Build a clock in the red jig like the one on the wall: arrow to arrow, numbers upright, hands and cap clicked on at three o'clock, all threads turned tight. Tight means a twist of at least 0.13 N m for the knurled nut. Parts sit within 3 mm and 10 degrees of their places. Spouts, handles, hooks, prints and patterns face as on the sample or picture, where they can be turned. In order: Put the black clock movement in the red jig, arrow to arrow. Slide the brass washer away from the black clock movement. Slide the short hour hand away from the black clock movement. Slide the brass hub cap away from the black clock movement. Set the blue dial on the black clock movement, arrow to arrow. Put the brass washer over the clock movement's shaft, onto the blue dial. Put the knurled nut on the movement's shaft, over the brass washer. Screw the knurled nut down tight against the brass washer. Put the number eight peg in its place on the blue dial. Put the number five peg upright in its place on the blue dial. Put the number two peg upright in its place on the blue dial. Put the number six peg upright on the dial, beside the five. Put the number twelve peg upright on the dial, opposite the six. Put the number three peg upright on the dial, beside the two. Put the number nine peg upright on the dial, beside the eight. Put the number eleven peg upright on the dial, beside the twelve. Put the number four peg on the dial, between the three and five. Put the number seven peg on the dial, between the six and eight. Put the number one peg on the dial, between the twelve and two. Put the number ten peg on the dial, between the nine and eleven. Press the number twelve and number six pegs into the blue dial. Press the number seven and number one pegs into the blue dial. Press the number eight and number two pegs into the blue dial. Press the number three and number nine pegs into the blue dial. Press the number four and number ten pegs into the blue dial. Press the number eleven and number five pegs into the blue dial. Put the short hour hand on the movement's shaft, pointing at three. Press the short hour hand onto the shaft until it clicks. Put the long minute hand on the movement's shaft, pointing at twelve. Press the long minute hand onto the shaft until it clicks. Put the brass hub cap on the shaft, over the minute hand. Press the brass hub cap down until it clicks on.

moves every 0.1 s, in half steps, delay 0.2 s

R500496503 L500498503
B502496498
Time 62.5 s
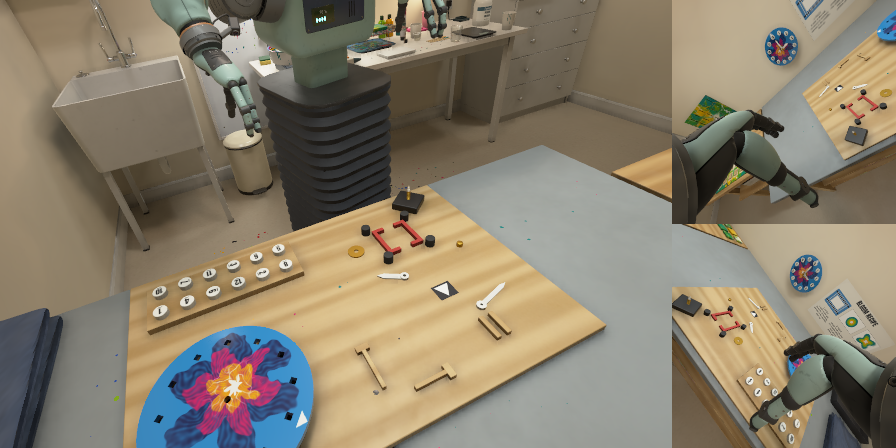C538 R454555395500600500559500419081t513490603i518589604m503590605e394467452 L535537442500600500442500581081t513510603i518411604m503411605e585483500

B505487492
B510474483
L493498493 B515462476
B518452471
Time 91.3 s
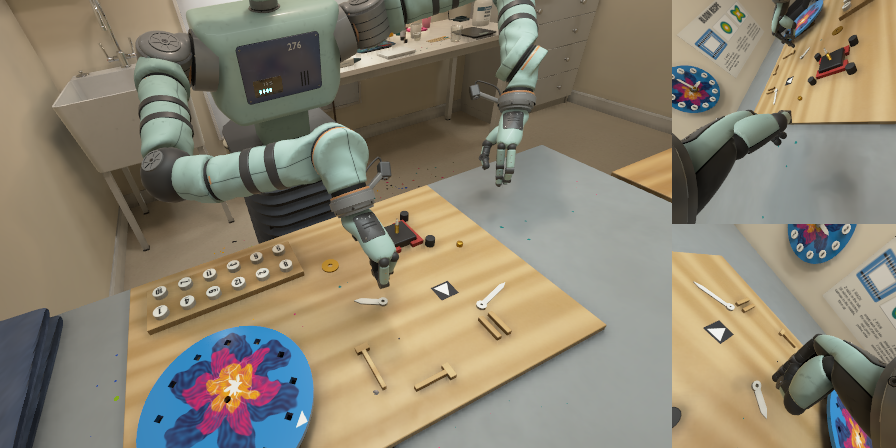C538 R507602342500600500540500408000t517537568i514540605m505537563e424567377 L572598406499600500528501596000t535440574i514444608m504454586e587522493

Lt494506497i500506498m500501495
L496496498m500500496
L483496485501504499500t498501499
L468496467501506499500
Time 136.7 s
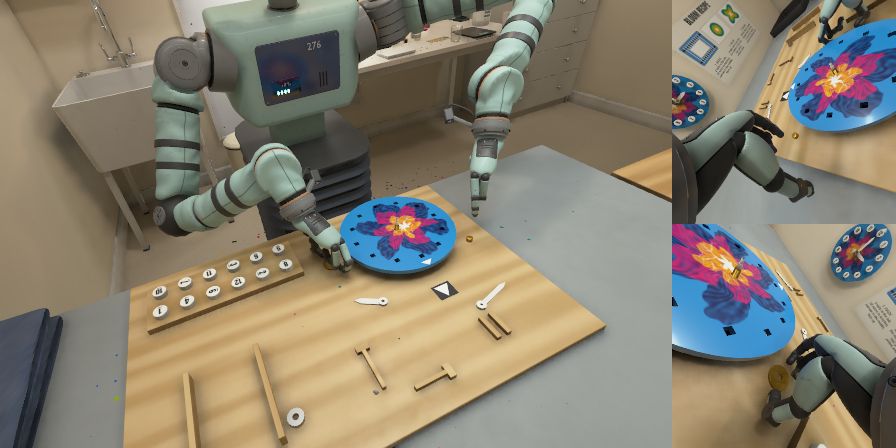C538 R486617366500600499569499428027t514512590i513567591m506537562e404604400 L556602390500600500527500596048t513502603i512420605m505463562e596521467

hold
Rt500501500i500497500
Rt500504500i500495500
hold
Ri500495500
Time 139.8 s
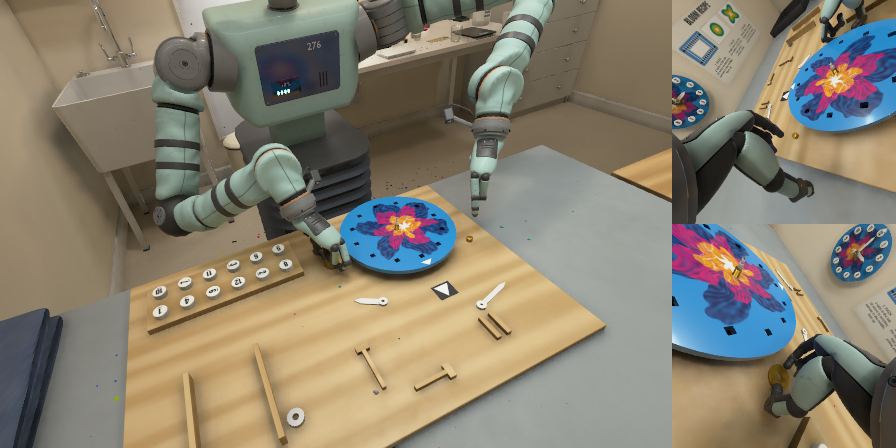C538 R486616366500600500569500428015t514520591i514557592m506537554e404604399 L556602390500600500527500596048t513502603i512420605m505463562e596521467

R499490501
R499490501
R499492501
R499494501
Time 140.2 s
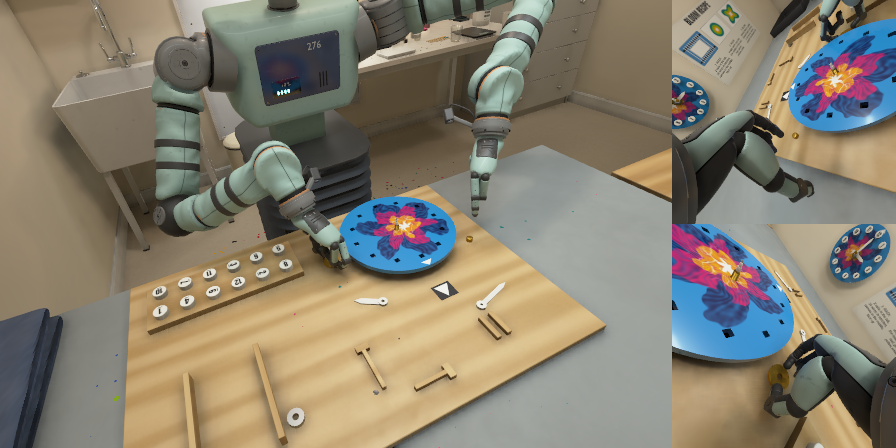C538 R486615366500600500569500428015t514520591i514557592m506537554e405603399 L556602390500600500527500596048t513502603i512420605m505463562e596521467

hold
hold
R499482501
R499466501
R499460501t500504499i501495498
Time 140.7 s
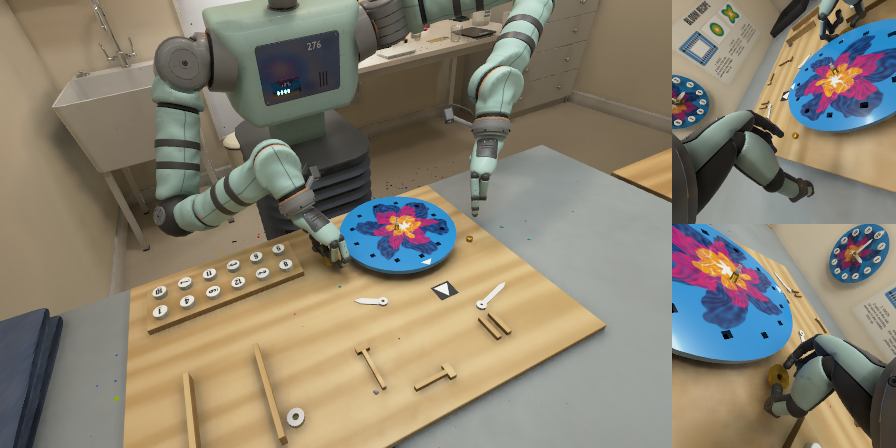C538 R486614366500600500569500428015t514520591i514557592m506537554e405603398 L556602390500600500527500596048t513502603i512420605m505463562e596521467

R500458503
R510454507
R524456513
R540470520
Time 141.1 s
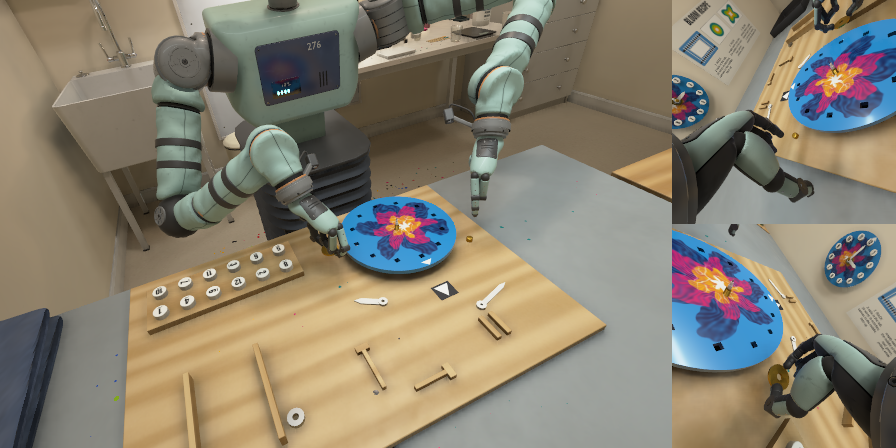C538 R486607367500600499569499428015t514520591i514557592m506537554e408602396 L556602390500600500527500596048t513502603i512420605m505463562e596521467

R554486526
R560494529
R559496530
R559496530
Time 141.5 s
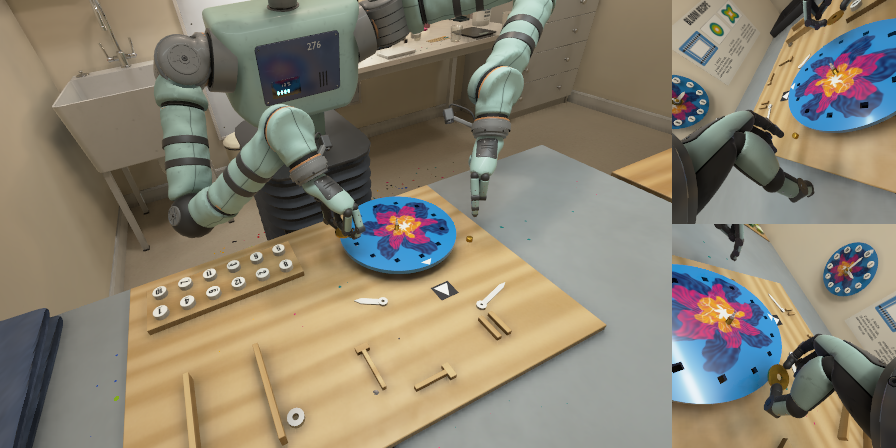C538 R495601370500600500569500427015t514520591i514557592m506537554e418600393 L556602390500600500527500596048t513502603i512420605m505463562e596521467

R557496529
R557496529e544480489
R554498528e537474481
R540502520e526480487
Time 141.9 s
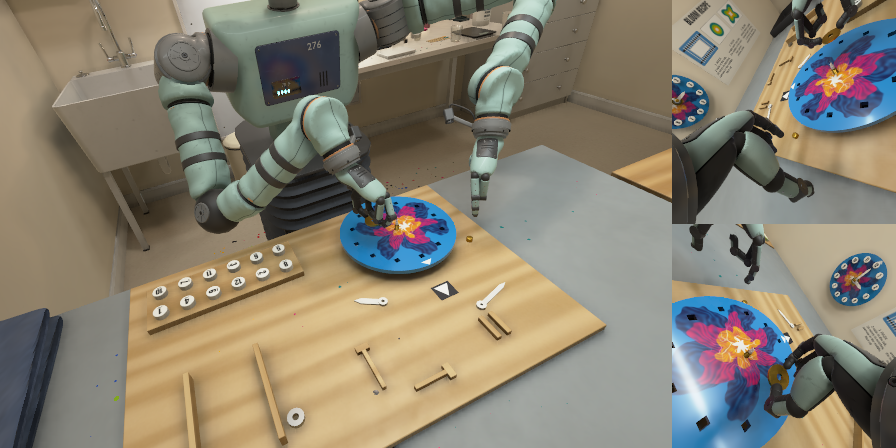C538 R510601377500600500569500428015t514520591i514557592m506537554e433597393 L556602390500600500527500596048t513502603i512420605m505463562e596521467

R524506513e513486490
R508504506
R500498503
hold
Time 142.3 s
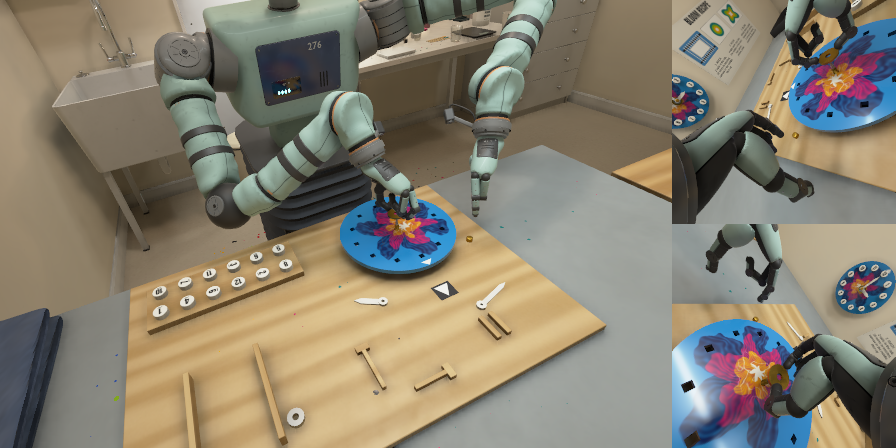C538 R518602381500600499569500428015t514520591i514557592m506537554e437594391 L556602390500600500527500596048t513502603i512420605m505463562e596521467

hold
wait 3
R496498501
hold
hold
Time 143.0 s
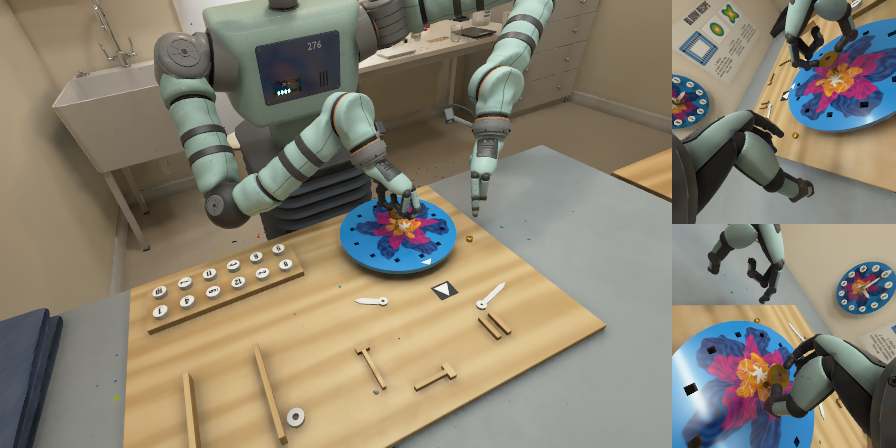C538 R518602381500600500569500428015t514520591i514557592m506537554e437594391 L556602390500600500527500596048t513502603i512420605m505463562e596521467

R497496500
hold
R497498500
R496500498
R496504498
R496510498
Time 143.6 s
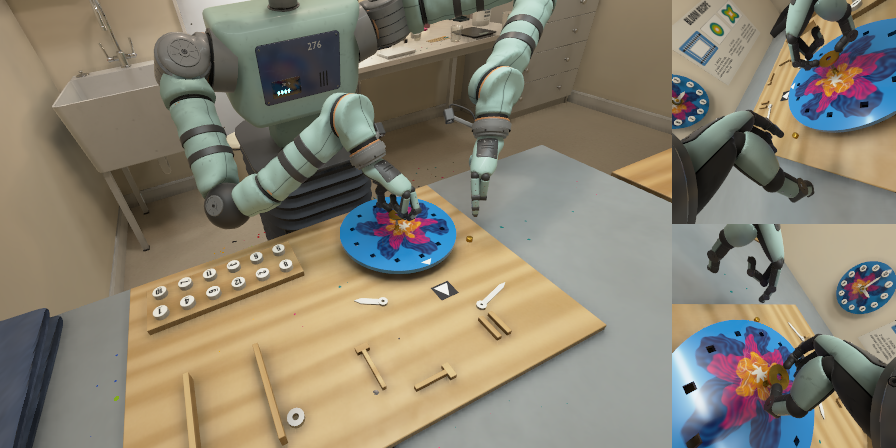C538 R518603381500600500569500428015t514520591i514557592m506537554e436594391 L556602390500600500527500596048t513502603i512420605m505463562e596521467

R497512500
R499512501
R499510501
R499506501
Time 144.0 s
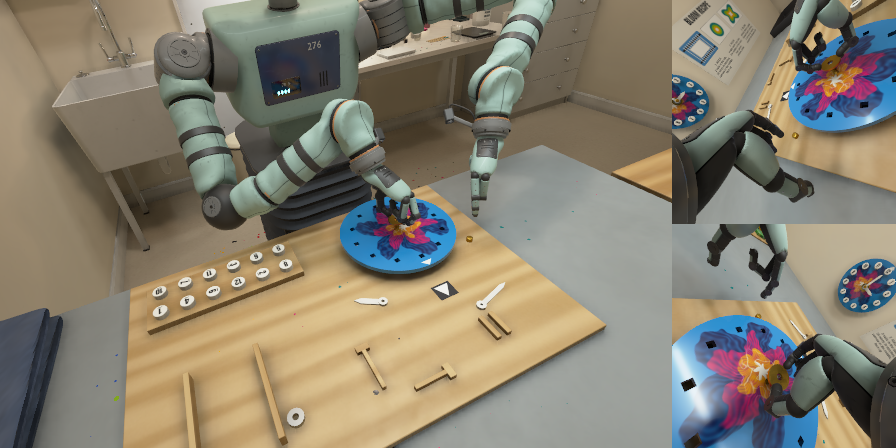C538 R518605380500600500569500428015t514520591i514557592m506537554e435595391 L556602390500600500527500596048t513502603i512420605m505463562e596521467

hold
R496498501
hold
hold
hold
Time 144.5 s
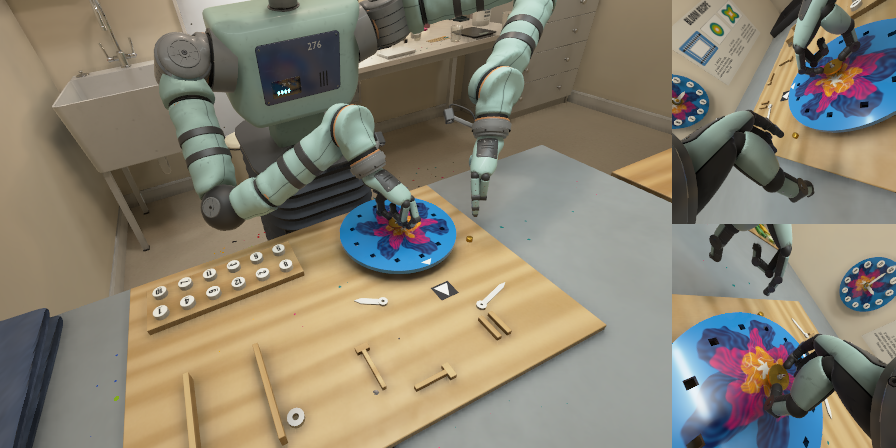C538 R518607380500600500569500428015t514520591i514557592m506537554e434595391 L556602390500600500527500596048t513502603i512420605m505463562e596521467

R497498500
R499500501
R499502501
R499504501
R497506500
R497506500
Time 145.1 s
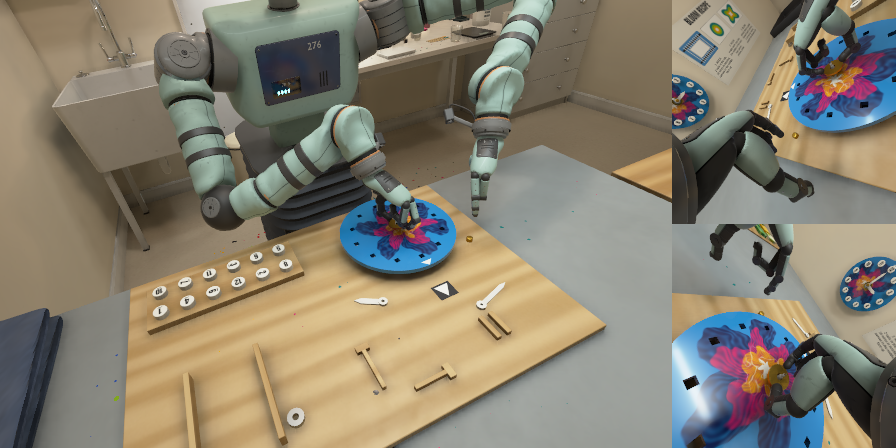C538 R518608380500600499569500428015t514520591i514557592m506537554e434596391 L556602390500600500527500596048t513502603i512420605m505463562e596521467

R499506501
R499504501
hold
R497498503
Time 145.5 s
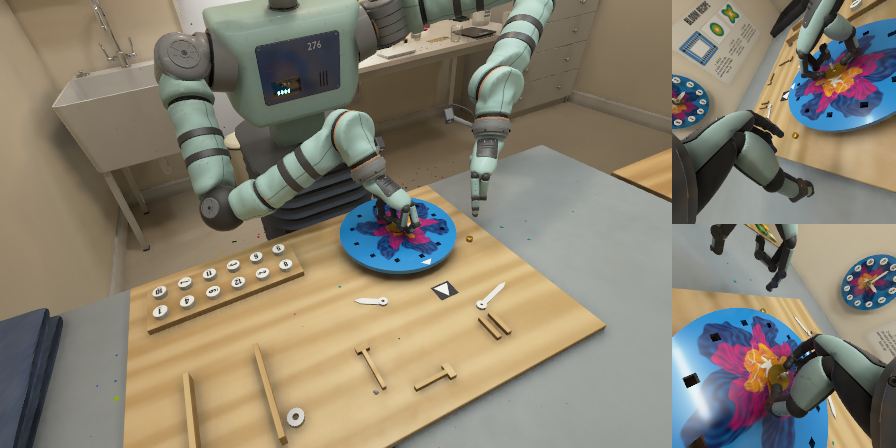C538 R518610380500600500569500428015t514520591i514557592m506537554e433596391 L556602390500600500527500596048t513502603i512420605m505463562e596521467

hold
hold
Rt500503499i501496499
Rt500501500i500499500
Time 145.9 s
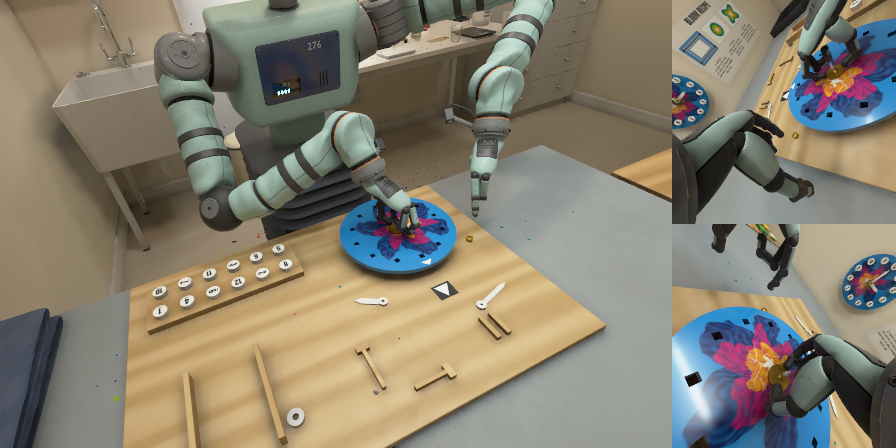C538 R518610380500600500569500428015t514520591i514557592m506537554e433596391 L556602390500600500527500596048t513502603i512420605m505463562e596521467

Rt500499500i500501500
Rt500498500i500502500
Rt500497500i500503500
Rt499493500i499508500m500500504
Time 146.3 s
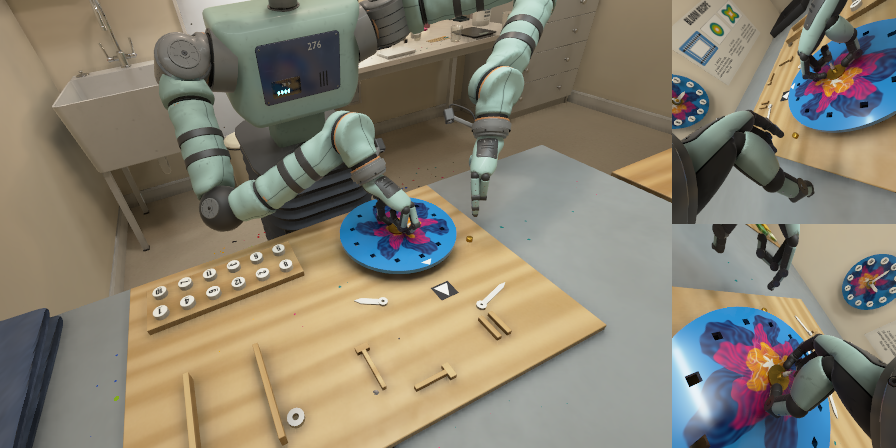C538 R518610380500600500569500428016t514519591i514558592m506537554e433596391 L556602390500600500527500596048t513502603i512420605m505463562e596521467

Ri499508500m500500505
Rm500500505
Rm500500505
Rt500500499
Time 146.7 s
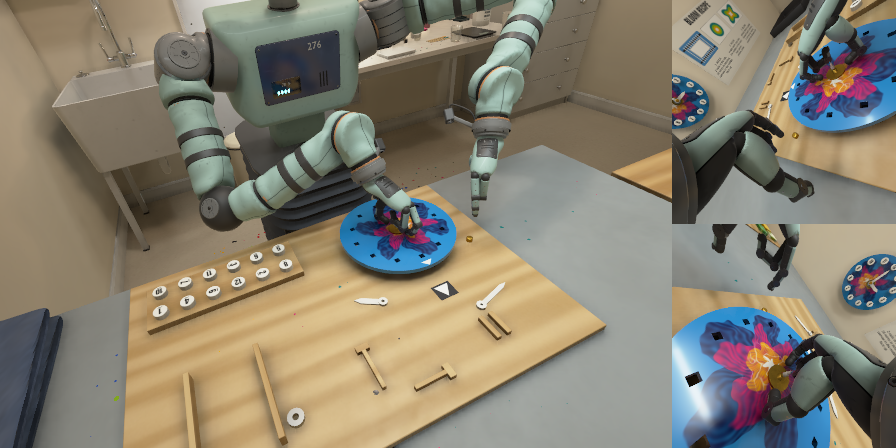C538 R518610380500600500569500428027t513512591i514566592m506537559e433596391 L556602390500600500527500596048t513502603i512420605m505463562e596521467

R497494500
R497478500
R496458498
R489440486
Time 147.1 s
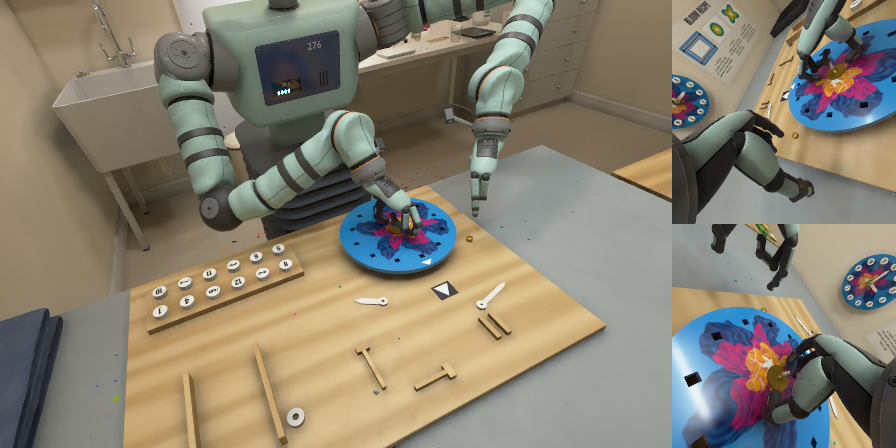C538 R518608380500600500569499428027t513512590i513567592m506537562e434596391 L556602390500600500527500596048t513502603i512420605m505463562e596521467

R480432467500502500500
R465450437500504500500
R449478411500506500500
R443492399500506500500
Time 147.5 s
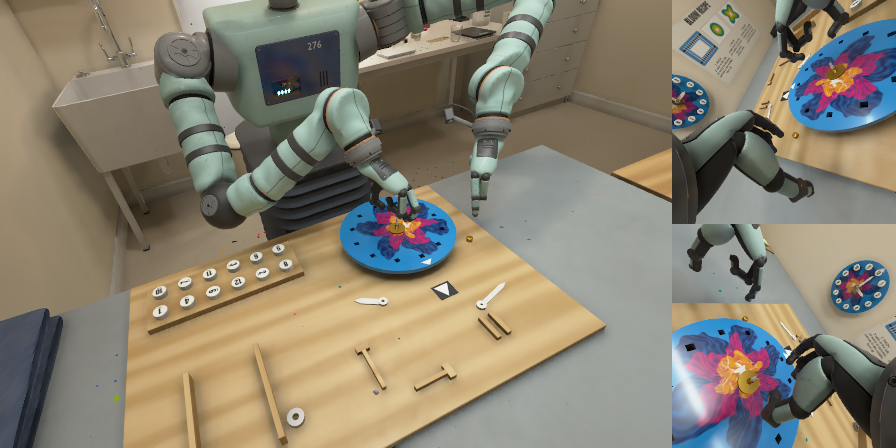C538 R514597372500600500568500427027t513512590i513567592m506537562e434592387 L556602390500600500527500596048t513502603i512420605m505463562e596521467

R442496398500506500500
R443496399500506500500
R443498399500508500500
R445498398497508500500
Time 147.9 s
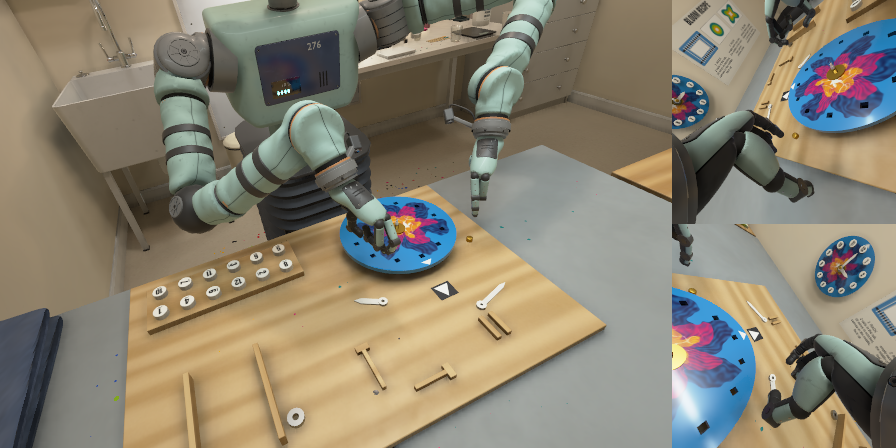C538 R502596350500600501565500424027t513512590i513567592m506537562e423588381 L556602390500600500527500596048t513502603i512420605m505463562e596521467

R445496398497506500500
R443496399499506499500
R443496399500508500500
R443498399499508501500
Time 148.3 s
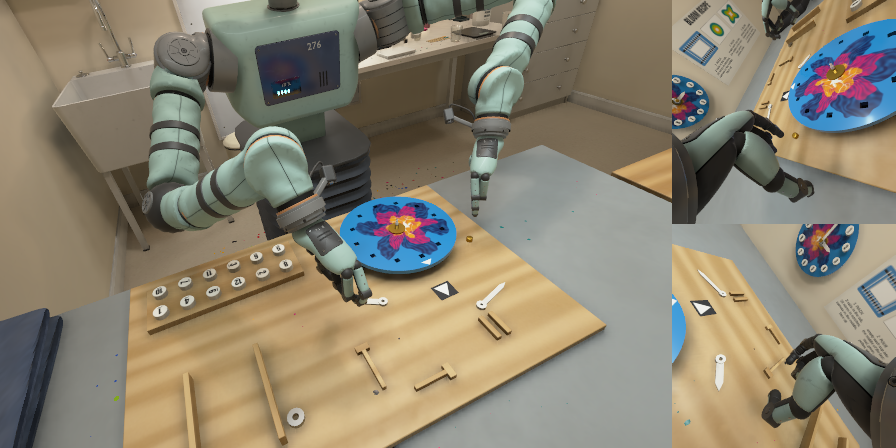C538 R490596327501600501561500421027t513512590i513567592m506537562e416582377 L556602390500600500527500596048t513502603i512420605m505463562e596521467

R446500402497506500500
R453518415497506500500
R462538431
R477548461
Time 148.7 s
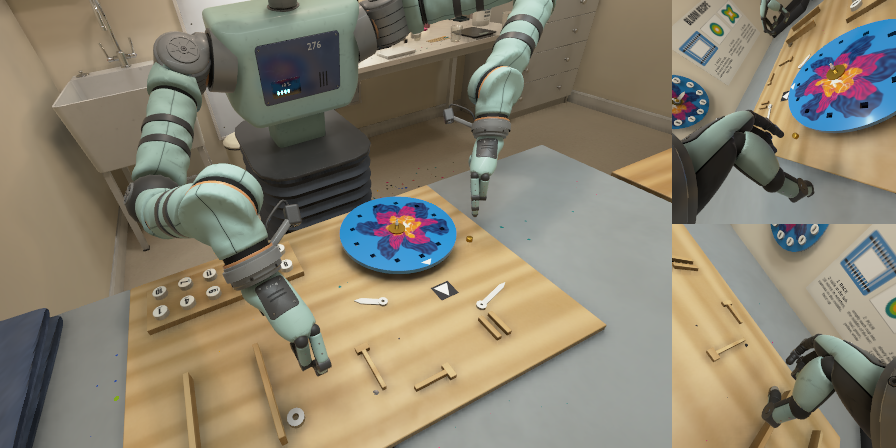C538 R479598305500600501557500418027t513512590i513567592m506537562e415576373 L556602390500600500527500596048t513502603i512420605m505463562e596521467

R492550488
R499546501
R501534504500502500500
R501518504
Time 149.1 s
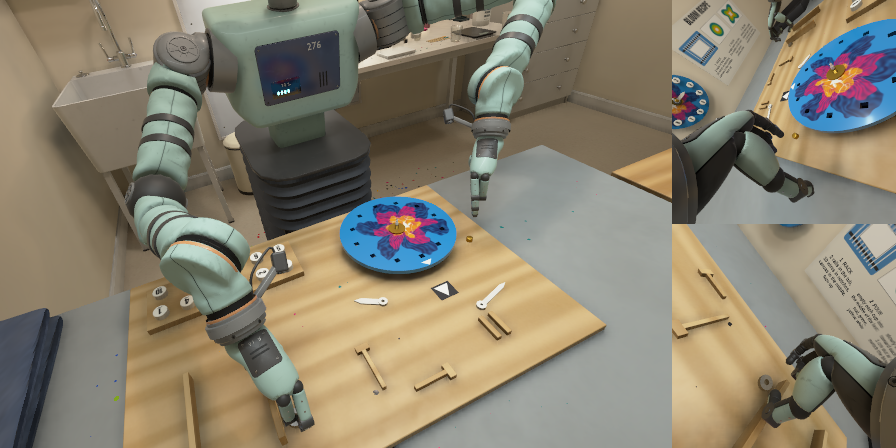C538 R475609299500600500556500417027t513512590i513567592m506537562e415578374 L556602390500600500527500596048t513502603i512420605m505463562e596521467

hold
hold
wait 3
R500496503
hold
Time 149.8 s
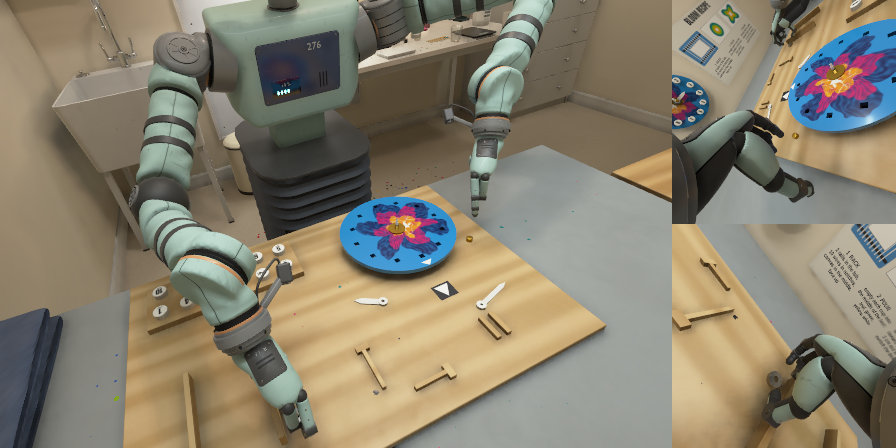C538 R476612300500600500556500417027t513512590i513567592m506537562e416579375 L556602390500600500527500596048t513502603i512420605m505463562e596521467

R500496503
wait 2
R497508497t500502500i500497499
R495520494t500504500i500495499
R496522496t500502500i500499499
R497518500t501505500i501495499m500500499
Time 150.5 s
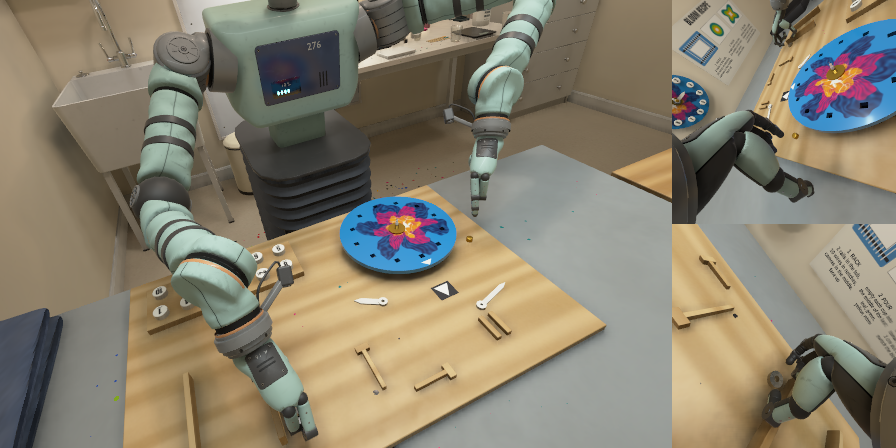C538 R476614299500600500556500417024t513514590i513564591m506537562e416579375 L556602390500600500527500596048t513502603i512420605m505463562e596521467

R499510501t501512497i502488496m500500497
Rt502518495i503482493
Rt502517495i503485494m500500497
Rt499493502i498509504m499500503
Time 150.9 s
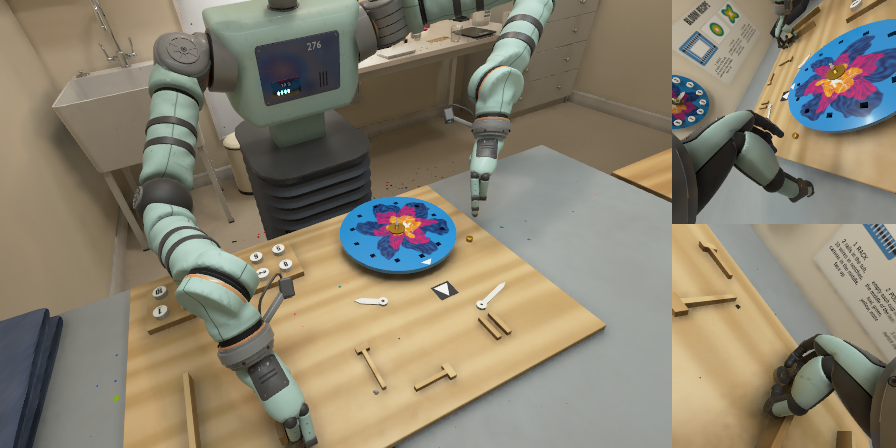C538 R475617298500600500556500417010t514523589i515554588m506537560e417580375 L556602390500600500527500596048t513502603i512420605m505463562e596521467

Ri499504504
Rt500495501i499500502m500500502
Rt501502499i501494499m500500498
Ri501495499
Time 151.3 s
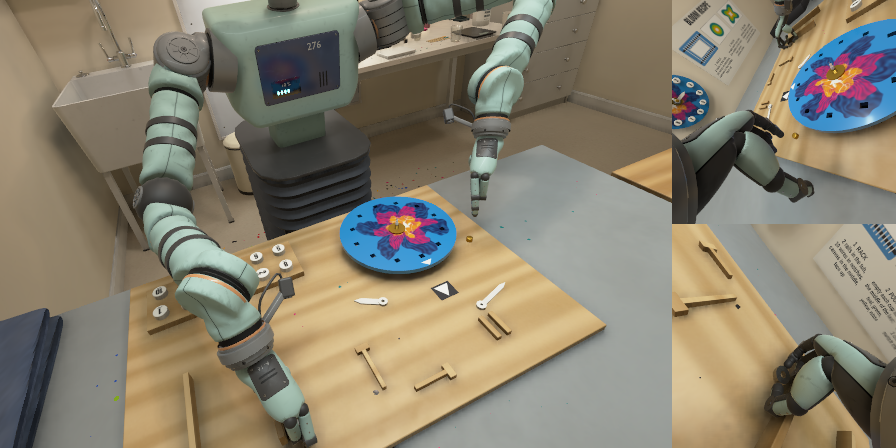C538 R475617298500600500556500417016t513518591i514558591m505537562e417580375 L556602390500600500527500596048t513502603i512420605m505463562e596521467

Rt501505499i501495499m500500497
Rt500504499i500496499m500500497
Rt500504499i500496499
R498484504t500504499i500495499m500500497
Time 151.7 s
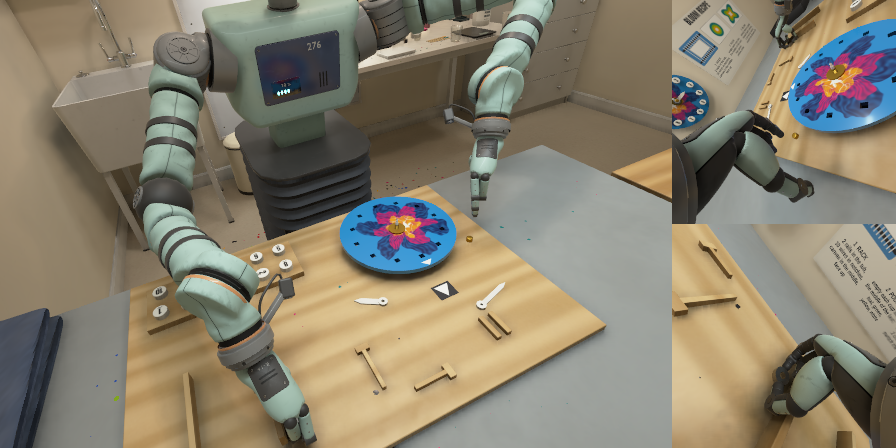C538 R475617298500600500556500417010t514522590i515553591m505537558e417580375 L556602390500600500527500596048t513502603i512420605m505463562e596521467

R500470503t500504499
R501448504500496500500m500500498
R503428511500490500500m500500498
R515434536500470500500i501494497m500500498
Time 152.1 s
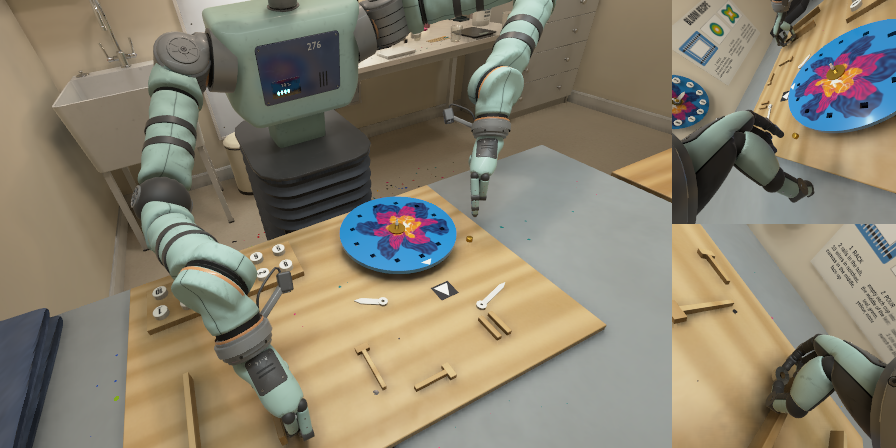C538 R476611299500600500557500418009t514524590i515553592m505537555e416578374 L556602390500600500527500596048t513502603i512420605m505463562e596521467

R529454563500446500500t500504498
R539476579500430500500i501493497m500501499
R542490582500424500500m500501499
R543496583501424499500
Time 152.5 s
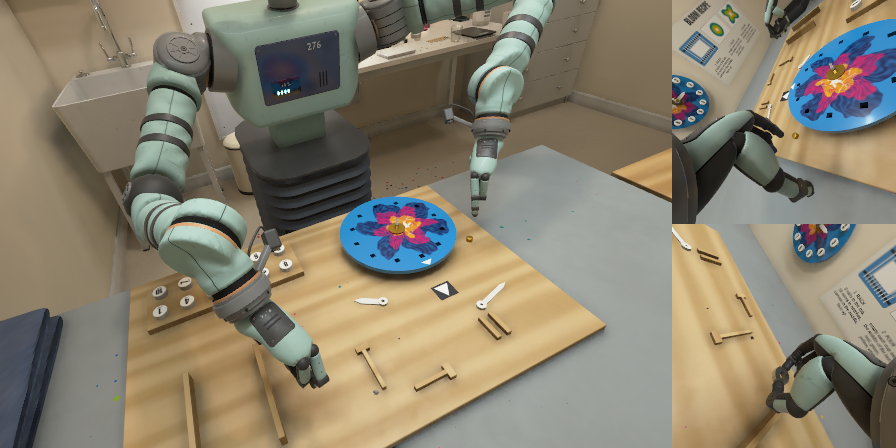C538 R481601310500600499582500443009t514524590i515553592m505537554e414577374 L556602390500600500527500596048t513502603i512420605m505463562e596521467

R543498583501424499500
R543498586501422499500
R543498586503422500500
R541498585501422501500
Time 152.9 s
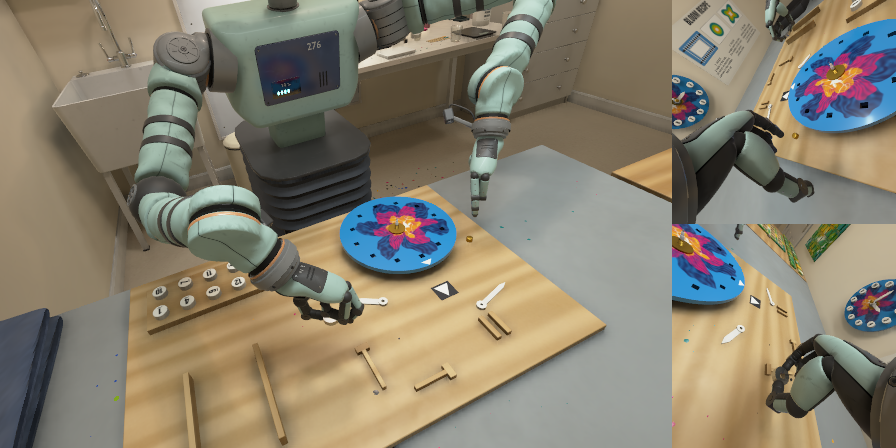C538 R491601328500600499600500497009t514524590i515553592m505538553e416578374 L556602390500600500527500596048t513502603i512420605m505463562e596521467

R543498583500424500500
R544498585501424499500
R543498586503422500500
R541498585501422501500
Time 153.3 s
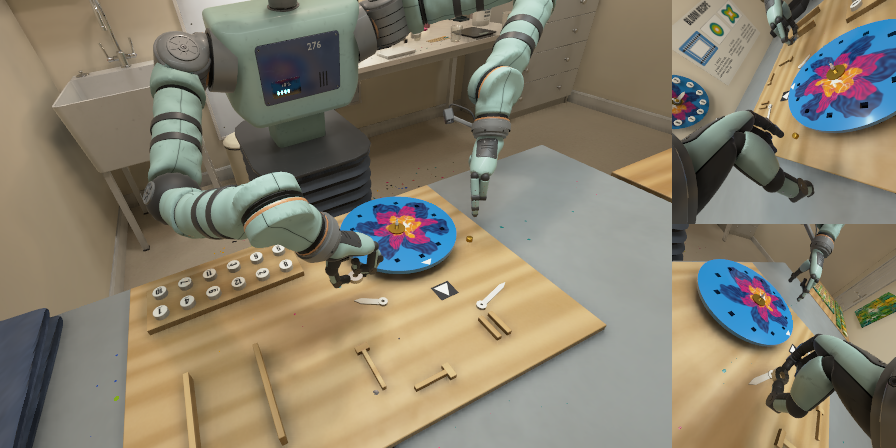C538 R499601344500600499589500546009t514524590i515553592m505538553e423577374 L556602390500600500527500596048t513502603i512420605m505463562e596521467

R541498585501424501500e575484509
R541496585501424501500
R543496583500424500500
R539496579501428499500
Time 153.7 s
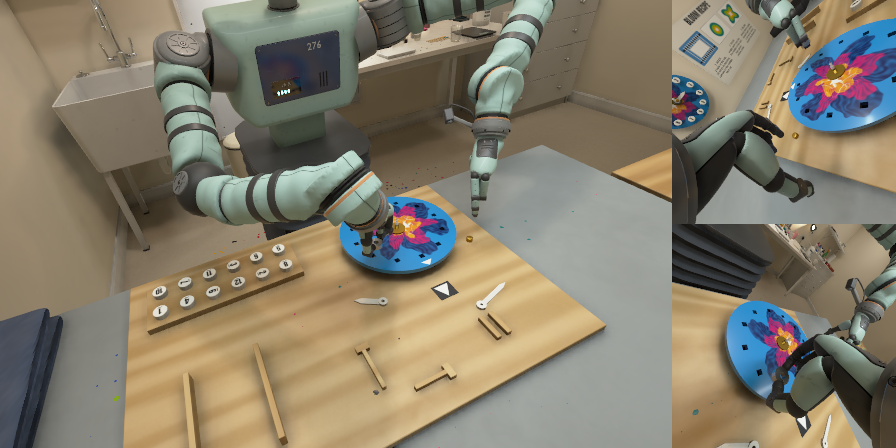C538 R509601362500600500549500587009t514524590i515553592m505538553e436574375 L556602390500600500527500596048t513502603i512420605m505463562e596521467

R533498573501436499500e566466515
R524502554500452500500e549468511
R513506532500472500500e532476508
R504504516500488500500e515488505
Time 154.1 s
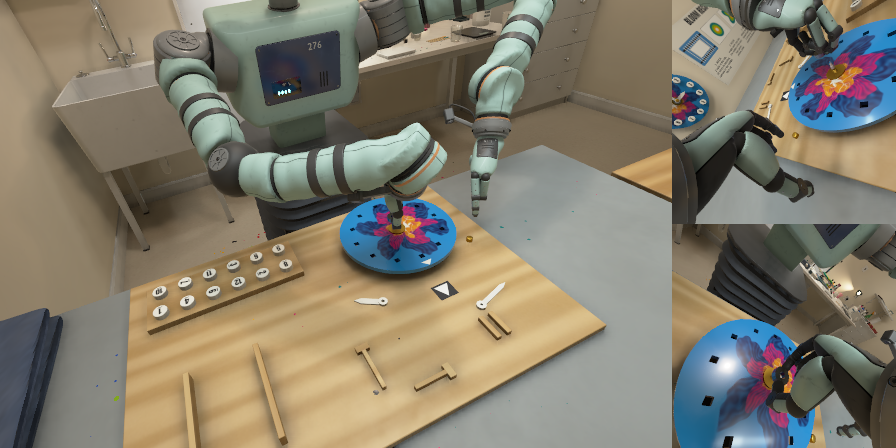C538 R517601379500600500499500600009t514524590i515553592m505538553e451568378 L556602390500600500527500596048t513502603i512420605m505463562e596521467

hold
hold
hold
hold
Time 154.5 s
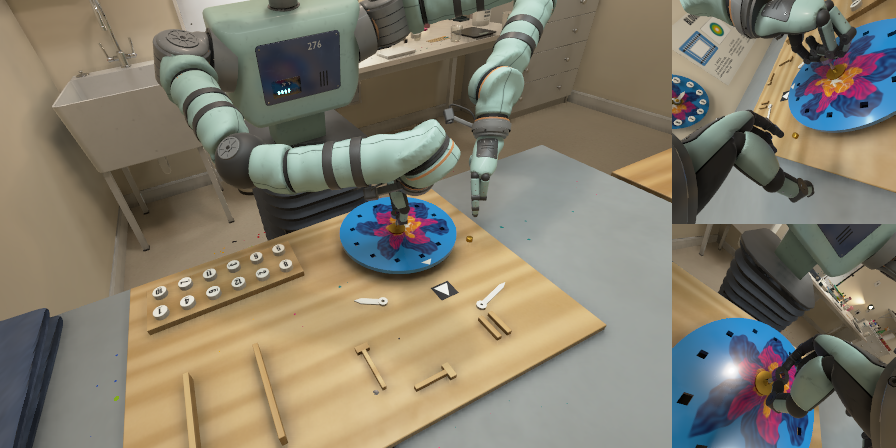C538 R519603381500600500490500599009t514524590i515553592m505538553e455565379 L556602390500600500527500596048t513502603i512420605m505463562e596521467

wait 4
R497500500
R497502500
R497506500
R497512503
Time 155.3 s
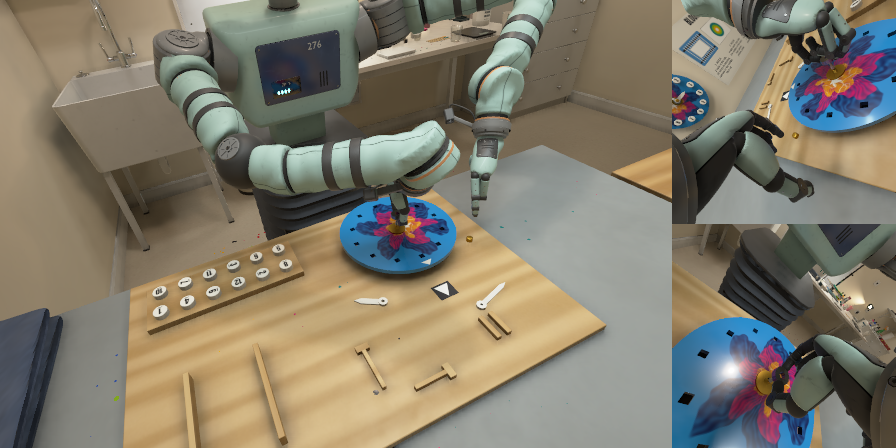C538 R519603381500600500490500600009t514524590i515553592m505538553e455565379 L556602390500600500527500596048t513502603i512420605m505463562e596521467

R497512503
R497510500
R497506500
R497504503
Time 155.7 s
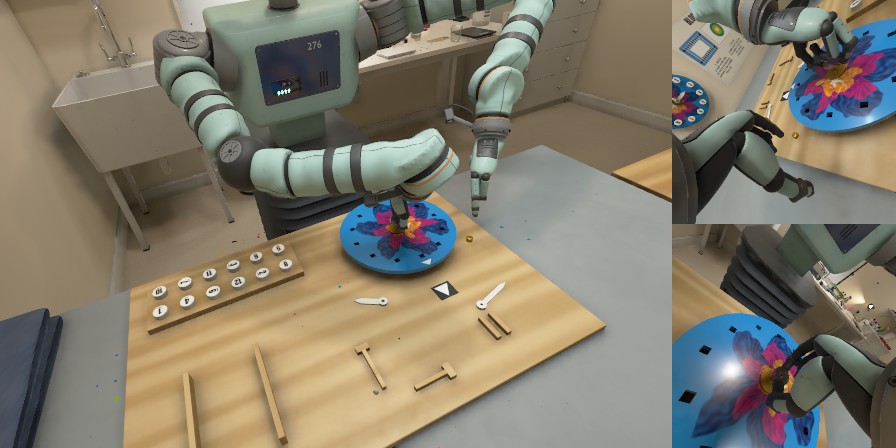C538 R519606381500600500490500600009t514524590i515553592m505538553e455567380 L556602390500600500527500596048t513502603i512420605m505463562e596521467

hold
hold
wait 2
R497498500
R497502500
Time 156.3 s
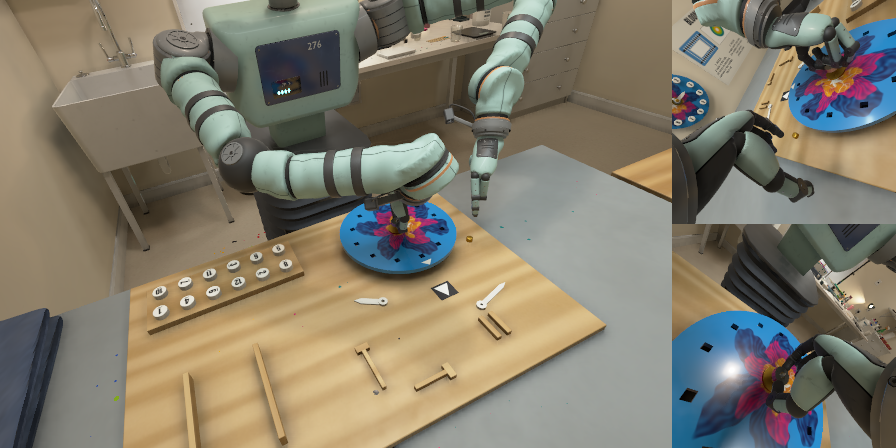C538 R519607381500600500490500600009t514524590i515553592m505538553e455567380 L556602390500600500527500596048t513502603i512420605m505463562e596521467

R496502501
R496502501
R496502501
hold
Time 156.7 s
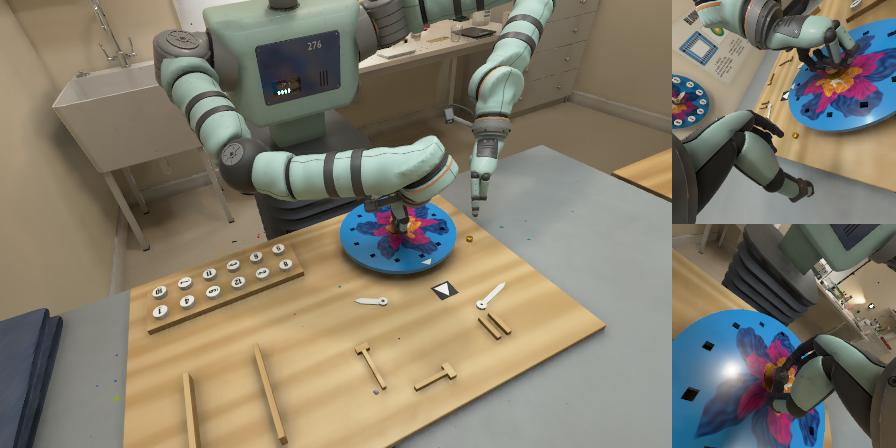C538 R518608381500600500490500600009t514524590i515553592m505538553e455568380 L556602390500600500527500596048t513502603i512420605m505463562e596521467

hold
Rt499505498i502492496
Re502482490
R499498501e499464482
Re499456482
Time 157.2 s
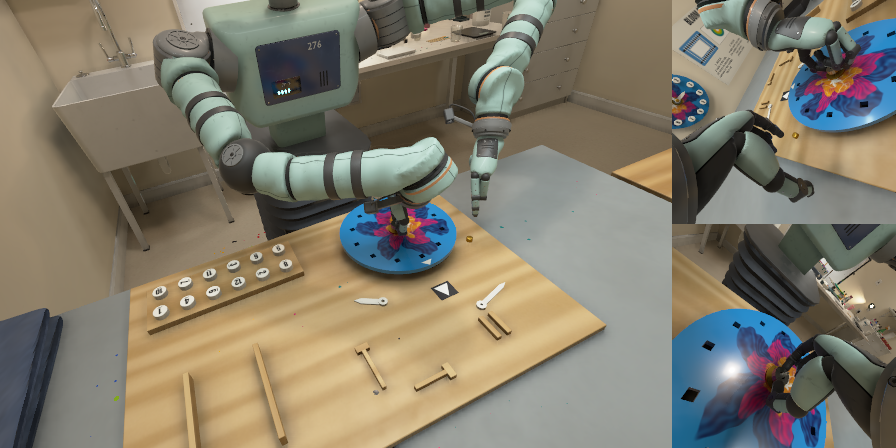C538 R518609381500600500490500600009t514524590i515553592m505538553e455567379 L556602390500600500527500596048t513502603i512420605m505463562e596521467

Re500454483
Re503452486
hold
R496496501500502500500
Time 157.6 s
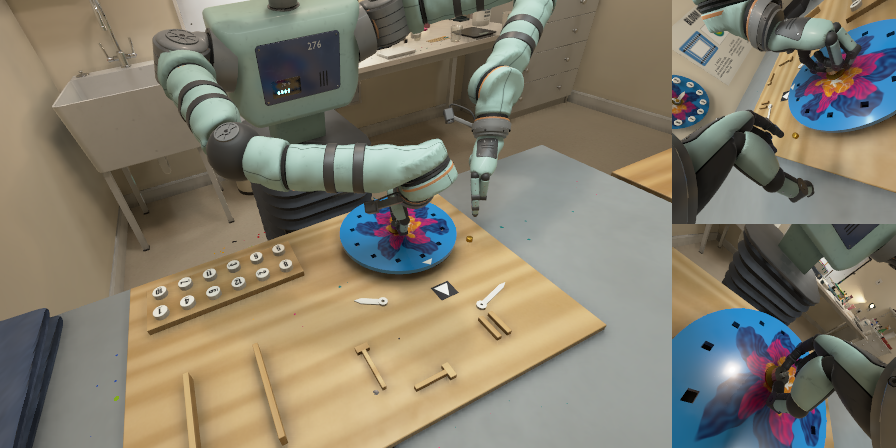C538 R519609381500600500490500600009t514524591i516553591m505538553e454559376 L556602390500600500527500596048t513502603i512420605m505463562e596521467

R496496501500510500500
R496496501501518499500
R497496500501544499500
R497496500500582500500
